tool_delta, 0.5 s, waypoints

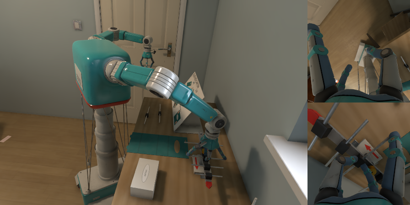R 279 666 696, -1 100 0, 9 0 100, 13, tips 0 -12 122, 85 0 117, 0 14 123, -86 0 117. L -33 561 1647, -1 100 0, 100 1 1, 54, tips 0 34 123, 96 0 109, 0 -34 123, -95 0 110. Base. Camera 780, 2 49 87, 100 -5 0

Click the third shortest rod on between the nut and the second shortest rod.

R500499503500500500488t500529477i492500504m500458457r501500501 L500500500t500500500i500500500m500500500r498500498 B500500500
